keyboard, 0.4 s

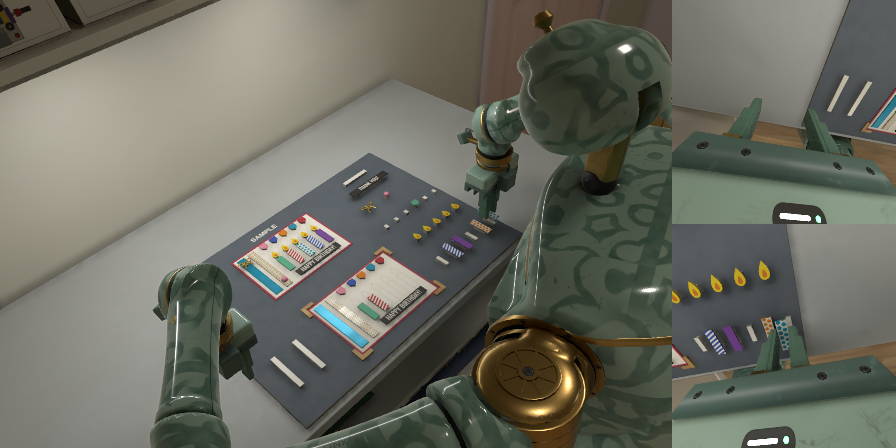R 242 844 940, 0 100 0, 72 0 69, 14. L -228 784 512, 0 100 0, 72 0 69, 60. Base. Camera 893, -6 67 74, 100 8 0

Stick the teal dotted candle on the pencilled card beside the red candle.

R> a64 f2 s52 x1
